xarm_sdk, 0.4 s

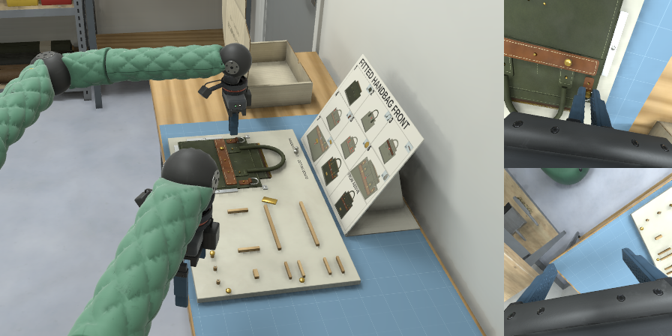R 637 74 248, 0 0 -100, 0 100 0, 110. L 556 834 62, 1 0 -100, -37 93 0, 11. Base. Camera 865 -774 1101, -13 80 -58, 98 18 4
right.set_servo_cartesian([636.9, 74.3, 247.7, -179.9, -0.1, 180.0])
right.set_gripper_position(850)
left.set_servo_cartesian([556.2, 833.5, 62.3, 179.9, 0.4, -158.2])
left.set_gripper_position(83)
base.move(0.0, 0.0, 0.0)

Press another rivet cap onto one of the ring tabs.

right.set_servo_cartesian([637.1, 74.5, 247.6, -179.8, -0.1, 180.0])
left.set_servo_cartesian([550.6, 830.0, 57.5, 180.0, 0.2, -158.2])
left.set_gripper_position(0)
base.move(-0.1, 0.0, 0.0)
